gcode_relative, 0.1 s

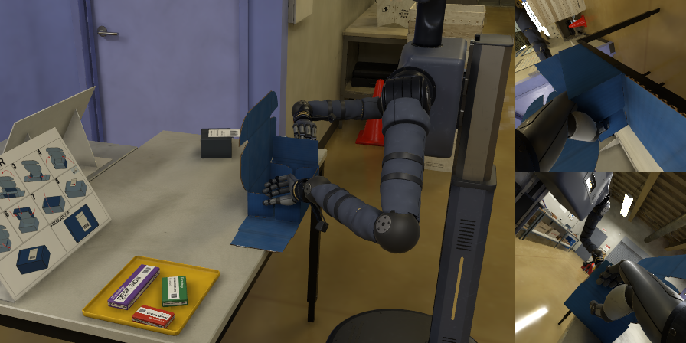R 383 -131 863, -17 65 -74, -29 68 67, 37, tips 16 25 124, 21 74 125, 4 79 124, -12 85 122, -28 87 109. L 429 156 816, 93 0 -38, 6 99 14, 0, tips 20 -41 124, 28 -54 126, 5 -51 123, -12 -47 120, -28 -50 110. Base. Camera -48 1661 1572, 29 -87 -39, -95 -32 1

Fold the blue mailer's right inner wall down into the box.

T1 G91 G1 X-1.4 Y3.2 Z0.8 A0.1 B1.1 C-2.7 S61.0
